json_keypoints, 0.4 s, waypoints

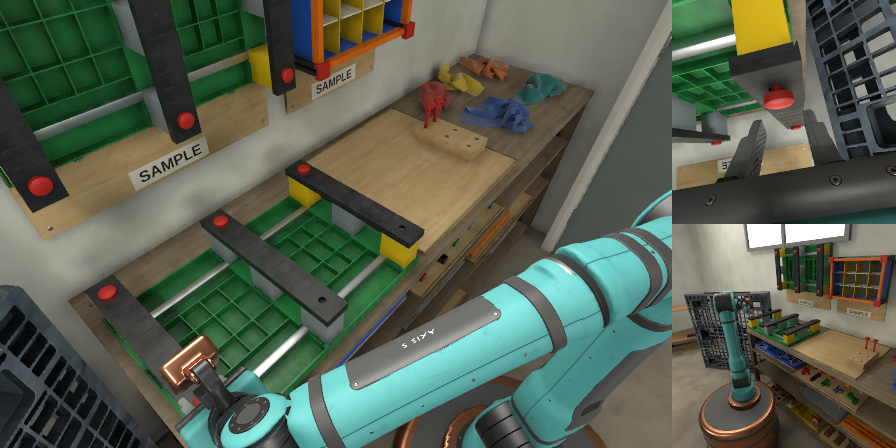R 423 476 165, 78 8 -62, -11 99 0, 41. Camera 88 510 788, 53 -48 -70, -67 -74 1
{"arm": {"points": [329.0, 466.3, 239.8, 425.9, 446.3, 165.4, 419.3, 506.5, 165.2]}}

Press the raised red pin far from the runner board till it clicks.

{"arm": {"points": [328.6, 465.4, 239.2, 424.4, 459.4, 165.4, 420.8, 491.7, 165.3]}}
